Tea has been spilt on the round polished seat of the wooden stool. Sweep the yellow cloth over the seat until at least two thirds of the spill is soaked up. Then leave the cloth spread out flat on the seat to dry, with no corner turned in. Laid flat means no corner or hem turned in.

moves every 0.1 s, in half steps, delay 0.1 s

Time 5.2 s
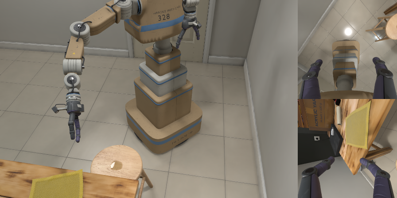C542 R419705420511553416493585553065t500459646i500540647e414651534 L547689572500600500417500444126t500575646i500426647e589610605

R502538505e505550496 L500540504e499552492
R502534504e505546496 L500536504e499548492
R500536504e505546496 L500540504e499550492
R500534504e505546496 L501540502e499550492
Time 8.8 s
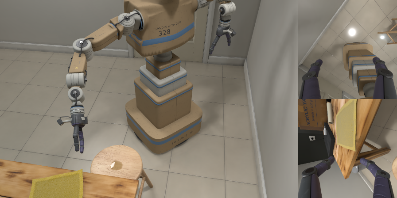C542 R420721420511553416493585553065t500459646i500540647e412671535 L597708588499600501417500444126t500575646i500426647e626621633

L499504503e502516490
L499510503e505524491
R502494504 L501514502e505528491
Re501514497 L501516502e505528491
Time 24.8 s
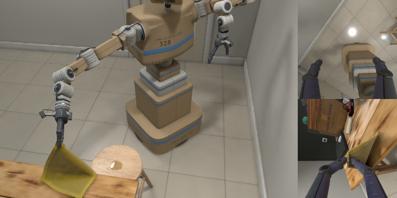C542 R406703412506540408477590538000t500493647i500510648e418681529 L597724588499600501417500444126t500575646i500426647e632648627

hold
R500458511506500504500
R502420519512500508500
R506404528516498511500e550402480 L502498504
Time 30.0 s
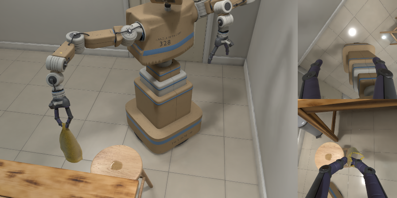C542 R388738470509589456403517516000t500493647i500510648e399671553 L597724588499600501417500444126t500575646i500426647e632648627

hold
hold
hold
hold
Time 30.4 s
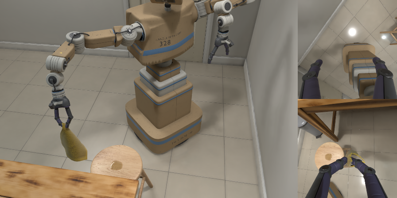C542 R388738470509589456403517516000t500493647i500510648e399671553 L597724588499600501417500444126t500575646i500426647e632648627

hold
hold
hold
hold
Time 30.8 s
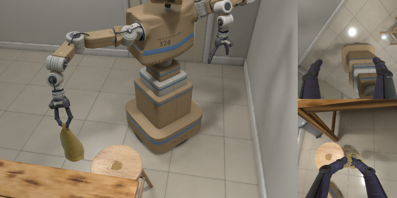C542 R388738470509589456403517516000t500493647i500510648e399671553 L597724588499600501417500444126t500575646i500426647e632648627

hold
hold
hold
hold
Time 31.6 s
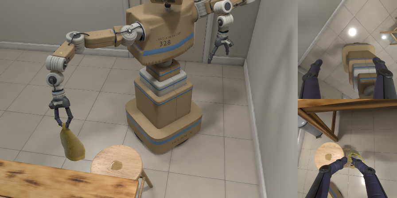C542 R388738470509589456403517516000t500493647i500510648e399671553 L597724588499600501417500444126t500575646i500426647e632648627

hold
hold
hold
hold
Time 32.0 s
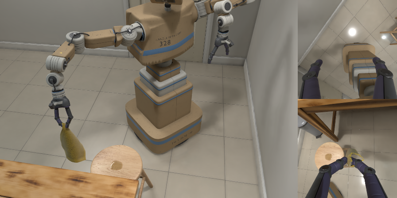C542 R388738470509589456403517516000t500493647i500510648e399671553 L597724588499600501417500444126t500575646i500426647e632648627

hold
hold
hold
hold
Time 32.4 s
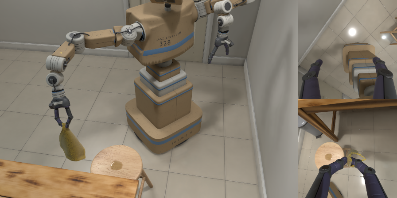C542 R388738470509589456403517516000t500493647i500510648e399671553 L597724588499600501417500444126t500575646i500426647e632648627

hold
hold
hold
hold
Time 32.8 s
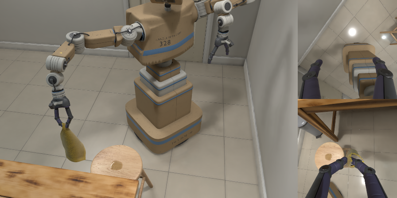C542 R388738470509589456403517516000t500493647i500510648e399671553 L597724588499600501417500444126t500575646i500426647e632648627

hold
hold
hold
hold
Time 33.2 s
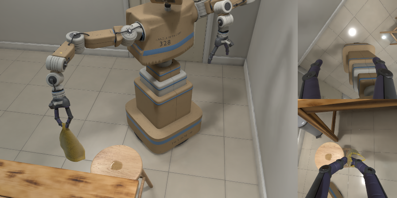C542 R388738470509589456403517516000t500493647i500510648e399671553 L597724588499600501417500444126t500575646i500426647e632648627

hold
hold
hold
hold
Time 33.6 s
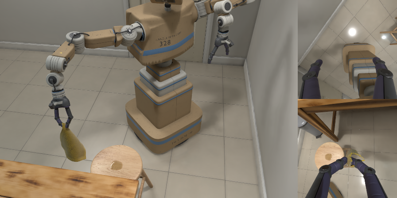C542 R388738470509589456403517516000t500493647i500510648e399671553 L597724588499600501417500444126t500575646i500426647e632648627

hold
hold
hold
hold
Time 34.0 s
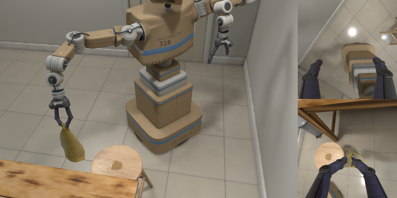C542 R388738470509589456403517516000t500493647i500510648e399671553 L597724588499600501417500444126t500575646i500426647e632648627

hold
hold
hold
hold
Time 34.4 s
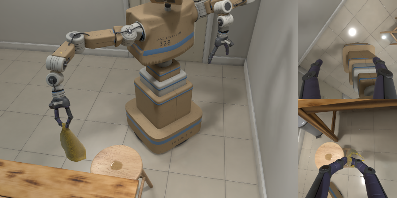C542 R388738470509589456403517516000t500493647i500510648e399671553 L597724588499600501417500444126t500575646i500426647e632648627

hold
hold
hold
hold
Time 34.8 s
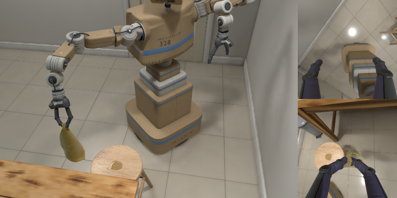C542 R388738470509589456403517516000t500493647i500510648e399671553 L597724588499600501417500444126t500575646i500426647e632648627

hold
hold
hold
hold
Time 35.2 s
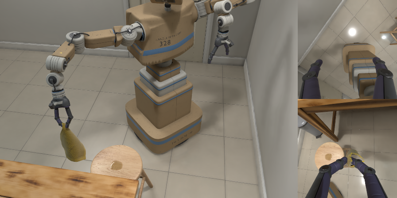C542 R388738470509589456403517516000t500493647i500510648e399671553 L597724588499600501417500444126t500575646i500426647e632648627

hold
hold
hold
R502540504501500506500
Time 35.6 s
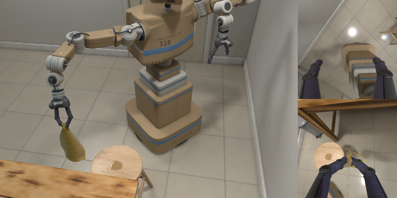C542 R388738470509589456403517516000t500493647i500510648e399671553 L597724588499600501417500444126t500575646i500426647e632648627

R503586503500500511500
R507610501501500513500
R505610502500500511500
R507610501502500510500
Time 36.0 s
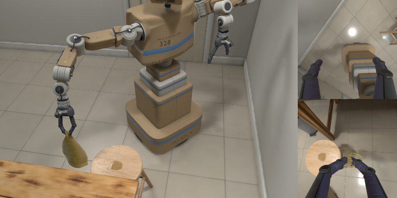C542 R389759470502590457402510516000t500493647i500510648e399675551 L597724588499600501417500444126t500575646i500426647e632648627

R505610502501500508500
R507608501500500509500
R508608503500500509500
R512606501500500509500
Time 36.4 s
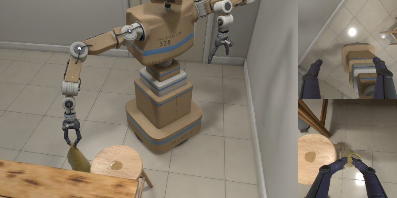C542 R390782470497591458401504516000t500493647i500510648e404684544 L597724588499600501417500444126t500575646i500426647e632648627

R517598499500500509500
R525584498
R534570498
R542556496
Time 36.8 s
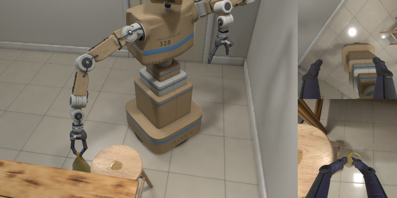C542 R394799469494591458401500516000t500493647i500510648e410693538 L597724588499600501417500444126t500575646i500426647e632648627

R548542494
R553528492
R556516493
R558508494
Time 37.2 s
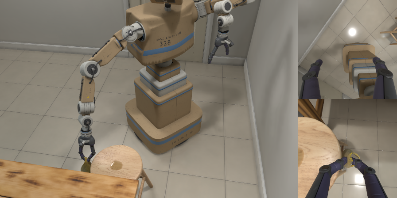C542 R405808467493591458401500516000t500493647i500510648e416701534 L597724588499600501417500444126t500575646i500426647e632648627

R560502493
R562498492
R562498492
R562496492
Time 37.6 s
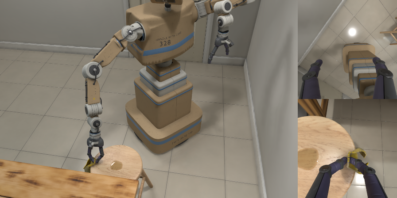C542 R418809465493591458401500516000t500493647i500510648e419702532 L597724588499600501417500444126t500575646i500426647e632648627

R562496492
R564496491
R561496490
R566496490
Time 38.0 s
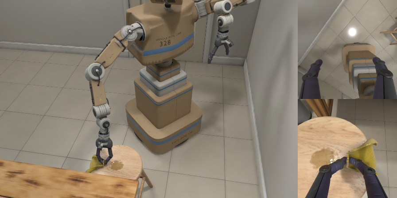C542 R429809464493591458401500516000t500493647i500510648e422703530 L597724588499600501417500444126t500575646i500426647e632648627

R567496492
R570496491
R574496489
R574496489
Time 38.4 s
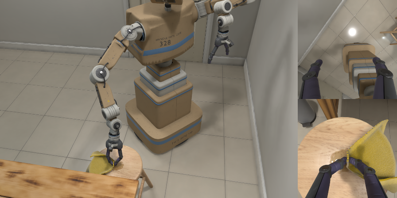C542 R443809461493591458401500516000t500493647i500510648e428705526 L597724588499600501417500444126t500575646i500426647e632648627

R573496492
R575496491
R575496491
R570496491
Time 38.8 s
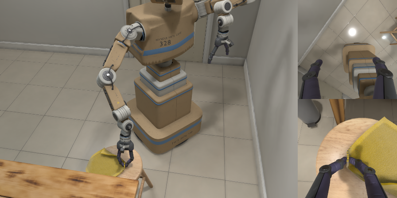C542 R458809459493591458401500516000t500493647i500510648e437707523 L597724588499600501417500444126t500575646i500426647e632648627

R568496490
R560498493
R550496495
R526496499
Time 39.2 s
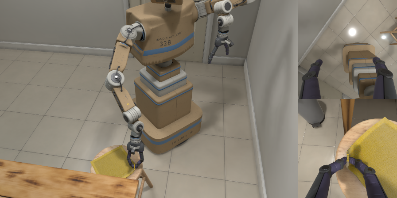C542 R471809457493591458401500516000t500493647i500510648e448710521 L597724588499600501417500444126t500575646i500426647e632648627

R511496500
hold
hold
R499496503
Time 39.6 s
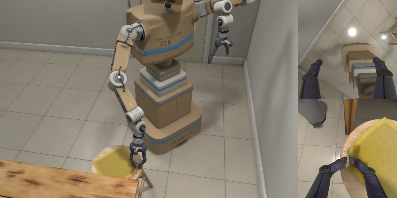C542 R473809456493591458401500516000t500493647i500510648e451710520 L597724588499600501417500444126t500575646i500426647e632648627

hold
R497496503
hold
hold
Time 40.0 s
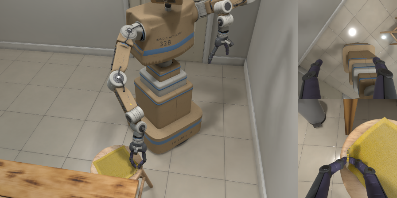C542 R473809456493591458401500516000t500493647i500510648e451710520 L597724588499600501417500444126t500575646i500426647e632648627

hold
Rt500513493i500479489
Rt500495498i500498496
Rt500476500i500520499
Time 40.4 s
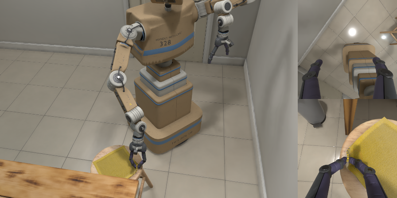C542 R473809456493591458401500516000t500493647i500509648e450710520 L597724588499600501417500444126t500575646i500426647e632648627

Rt500474500i500528499
Rt500472499i500530500
R499496503t500485499i500517500
Rt500493499i500509499
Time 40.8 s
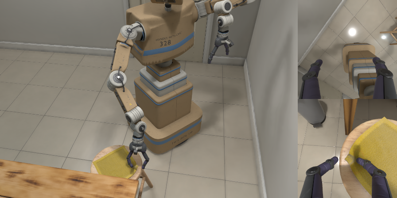C542 R473809456493591458401500516053t500465646i500534647e450710520 L597724588499600501417500444126t500575646i500426647e632648627

Rt500499500i500502500
hold
hold
R503488501
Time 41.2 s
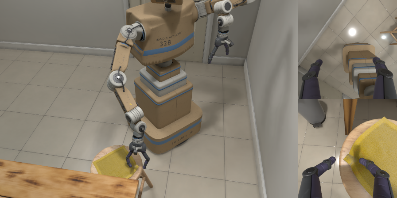C542 R473809456493591458401500516060t500461646i500538647e450710520 L597724588499600501417500444126t500575646i500426647e632648627

R508474503
R510460507
R510450513
R508444518
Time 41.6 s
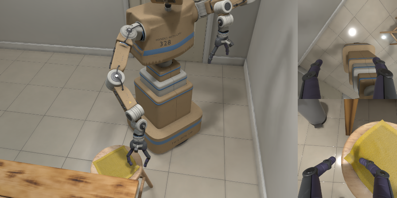C542 R475803457493590458401500516060t500461646i500538647e447707519 L597724588499600501417500444126t500575646i500426647e632648627

R510436526
R512432536498500501500
R516428545492500501500
R517428552486500504500e478470499
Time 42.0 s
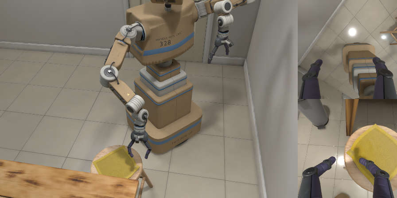C542 R477790464493589456401500516060t500461646i500538647e440700519 L597724588499600502417500444126t500575646i500426647e632648627

R521426556480502505500
R523428557478502505500
R529428559477500503500e528486490
R523444547482500504500e537484484
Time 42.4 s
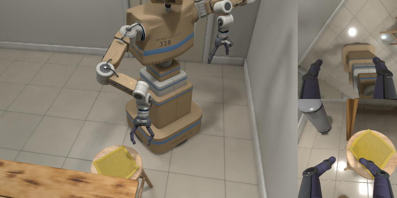C542 R481777474491583444401500516060t500461646i500538647e438696519 L597724588499600501417500444126t500575646i500426647e632648627

R512470523
R503490507496502502500
hold
hold
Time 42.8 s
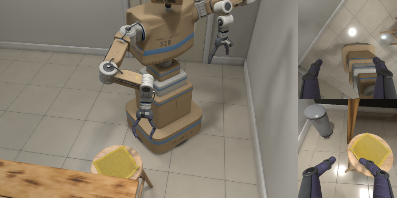C542 R483771478490579439401500516060t500461646i500538647e442694517 L597724588499600501417500444126t500575646i500426647e632648627

hold
hold
hold
R503496501
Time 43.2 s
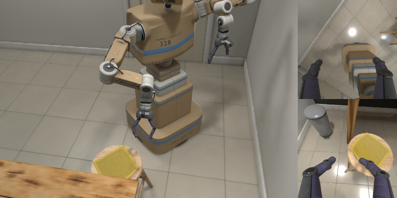C542 R483772478490579439401500516060t500461646i500538647e442694517 L597724588499600501417500444126t500575646i500426647e632648627

hold
hold
hold
R499524478e498504501
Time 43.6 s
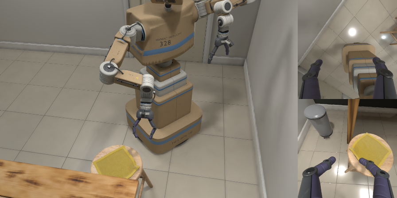C542 R483771477490579439401500516060t500461646i500538647e442694517 L597724588499600501417500444126t500575646i500426647e632648627

R495554454e497512503
R492568438
R492564438500498500500
R493564440
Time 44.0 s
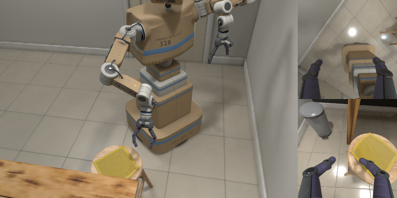C542 R482784466489579440401499517060t500461646i500538647e443698518 L597724588499600501417500444126t500575646i500426647e632648627

R495562445
R497562455
R500560465
R504558479
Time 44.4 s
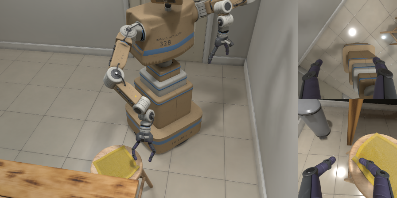C542 R481798456489579440401499517060t500461646i500538647e450705518 L597724588499600501417500444126t500575646i500426647e632648627

R508554488
R511544495
R513532499
R511520500
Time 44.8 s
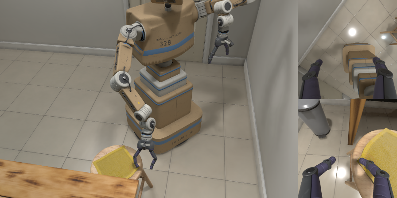C542 R483807454490579440401500516060t500461646i500538647e455710519 L597724588499600501417500444126t500575646i500426647e632648627

R511512500
R507506501
R508504503
Ri500498500
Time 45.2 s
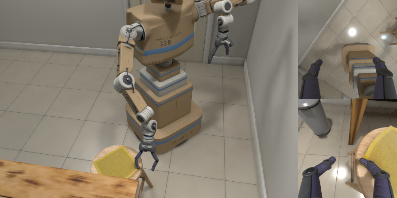C542 R485810454490579439401499516062t500461646i500540647e459713520 L597724588499600501417500444126t500575646i500426647e632648627

hold
R502502504i500496500
Ri500495500
R502498504
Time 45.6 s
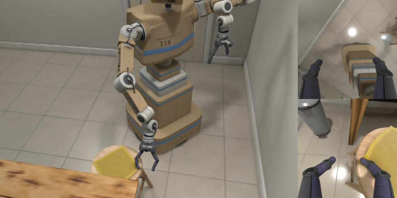C542 R485810453489579439401499516063t500461646i500541646e460714520 L597724588499600501417500444126t500575646i500426647e632648627

R505484506i500494500
R506466508
R504448514
R505440522i500501500
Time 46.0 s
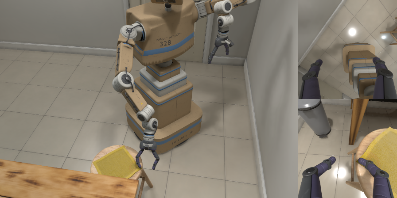C542 R486806454490579439401499516058t500461646i500536646e458712520 L597724588499600502417500444126t500575646i500426647e632648627

R508434532
R511432539i500502500
R514428546i500502500
R515430553
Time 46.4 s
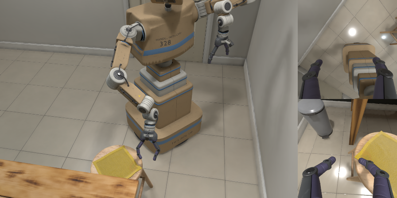C542 R488792462490579439401500516059t500461646i500537646e450703517 L597724588499600501417500444126t500575646i500426647e632648627

R516430554
R516434550
R510454533
R505480515
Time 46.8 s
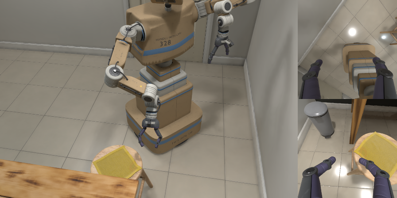C542 R491780471491579439401500515060t500461646i500538646e448700517 L597724588499600501417500444126t500575646i500426647e632648627

hold
hold
hold
hold
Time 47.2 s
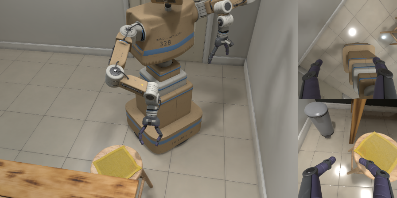C542 R491780472490579439401500516060t500461646i500538646e449699517 L597724588499600501417500444126t500575646i500426647e632648627

hold
hold
hold
hold
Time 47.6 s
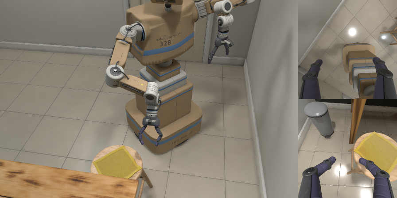C542 R491780472490579439401500516060t500461646i500538646e449699517 L597724588499600501417500444126t500575646i500426647e632648627

hold
hold
hold
hold
